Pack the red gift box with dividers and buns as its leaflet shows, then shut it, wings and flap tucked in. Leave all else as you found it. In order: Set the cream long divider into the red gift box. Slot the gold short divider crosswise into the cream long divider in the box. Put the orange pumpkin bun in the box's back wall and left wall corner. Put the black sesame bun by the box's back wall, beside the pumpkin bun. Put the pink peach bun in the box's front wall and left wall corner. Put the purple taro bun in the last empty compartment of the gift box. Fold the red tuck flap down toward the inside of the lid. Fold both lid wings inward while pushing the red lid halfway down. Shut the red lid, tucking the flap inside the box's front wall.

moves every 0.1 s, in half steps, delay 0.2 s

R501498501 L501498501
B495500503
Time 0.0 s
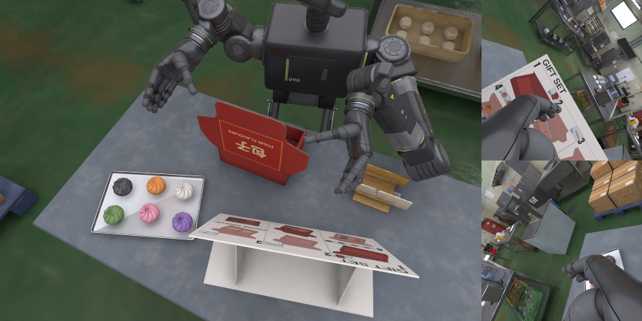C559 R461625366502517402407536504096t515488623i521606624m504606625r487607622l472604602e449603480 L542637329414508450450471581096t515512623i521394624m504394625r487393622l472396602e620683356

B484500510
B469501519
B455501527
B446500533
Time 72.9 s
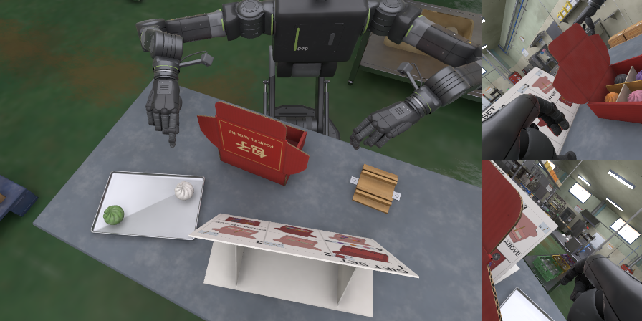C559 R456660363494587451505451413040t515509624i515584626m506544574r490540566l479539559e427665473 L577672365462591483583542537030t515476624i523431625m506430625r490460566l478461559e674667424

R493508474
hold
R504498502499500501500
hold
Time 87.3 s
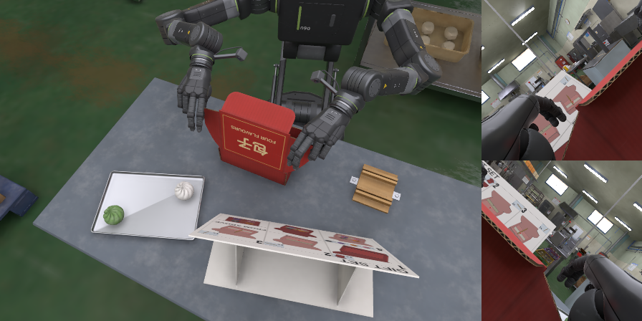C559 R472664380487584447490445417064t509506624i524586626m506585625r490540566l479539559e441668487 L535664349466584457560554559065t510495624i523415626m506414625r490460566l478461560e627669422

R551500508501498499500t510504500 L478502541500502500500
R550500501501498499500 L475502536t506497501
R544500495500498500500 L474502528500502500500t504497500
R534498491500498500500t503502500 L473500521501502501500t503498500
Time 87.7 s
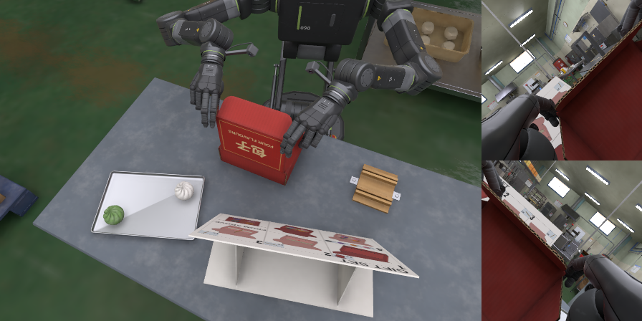C559 R480664382489584446492445417062t518509624i524586626m506585625r490540566l479539559e442668486 L531664357465584458561554557062t518492624i523415626m506414625r490460566l478461560e628670422

R526498490t502502500 L476498516t502498500e486494499
R516498494i500499500 L484498509500502500500t501498500i501501499
Rt501503501
R504496499t500503501 Lt500497500
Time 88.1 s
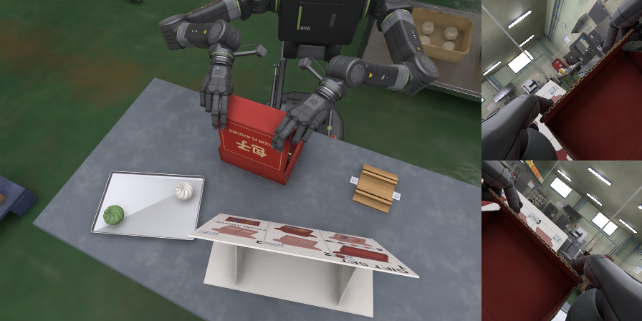C559 R486664381489584447493446416062t518508624i524586626m506585625r490540566l479539559e444669481 L527664361464584459561554557062t518492624i523414626m506414625r490460566l478461560e625670422

hold
Rt500502500 Lt500497500
R505500506494500503500t500500499i500502500m500502500 L505500506496500504500t500499500i500498500m500498500
R509504516487500506500i500503500 L510504518488500508500t500501500
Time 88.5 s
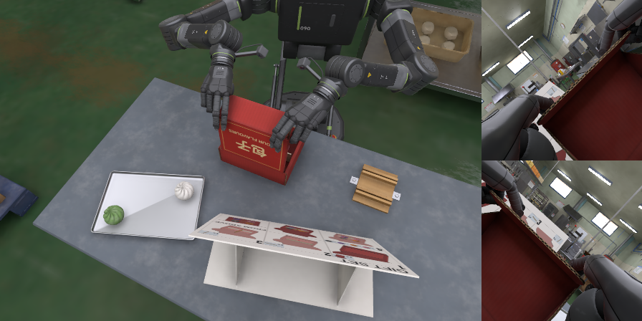C559 R486664380489584447492446416062t517508625i524585626m506585625r490540566l479539559e444669480 L526664361464584459562554557062t517492624i524415625m506414625r490460566l478461560e625669422

R516508526480500510500t500499500 L516508526480498510500i500498501
R518512532475500511500e486520529 L517512533475498511500
R518514532472500514500i500499500e486522529 L517514533474500513500
R517516531472500514500i500499500 L515518532472500514500t501501500
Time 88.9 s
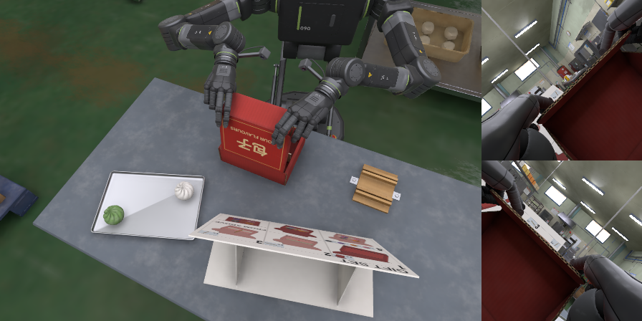C559 R488665383486578439495438422065t515507624i524588626m506587625r490540566l479539559e443671483 L528665364461578451559562552065t515492624i524411625m506413625r490460566l478461560e629674422

R517520528472500514500t502500500 L515520529472500514500i500502500
R516520526472500511500 L514522528472500514500
R516520526471500513500 L514522528472500514500t502501501
R517522528472500514500 L514524528472500514500i499502500
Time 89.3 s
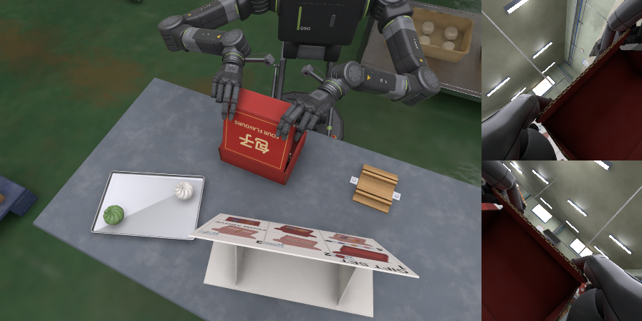C559 R491668389479563426502424435066t514506624i524588626m506587625r490540566l479539559e441675489 L530668369454564438553576539066t514493624i524411626m506412625r490460566l478461560e635686425

R516522526472500514500 L514522525472500514500i499503500
R514522525472500514500 L513524523471500513500t502499500i500501500m500501500
R514522525474498513500t503501501 L513524523472500511500t501492500i500504500m500504500r500500499l500500499
R511520525477498513500 L514522525474502510500t501485499i500506500m500507499r500500497l501500497
